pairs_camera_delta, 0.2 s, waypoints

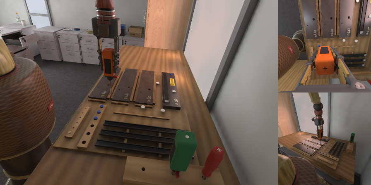R -122 -109 612, -5 83 56, 99 10 -7, 41. Base. Camera 487, 6 -83 -55

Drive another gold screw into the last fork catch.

position x=-34 y=+22 z=-37 rotation rx=-0.5 ry=-0.2 rz=+0.3 grip=-21 | base forward=+0 left=+0 turn_left=+0.0
